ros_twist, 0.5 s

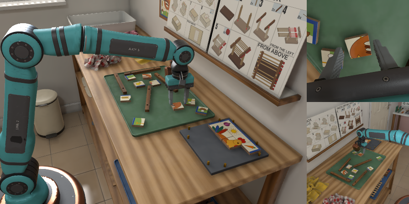R 719 -271 47, 0 0 -100, -92 39 0, 56. Camera 69 -945 646, 51 67 -55, 80 -61 0

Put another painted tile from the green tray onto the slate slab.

twist: {linear: {x: 0.001, y: 0.000, z: -0.037}, angular: {x: 0.00, y: 0.00, z: 0.00}}
gripper: {position: 0.056}
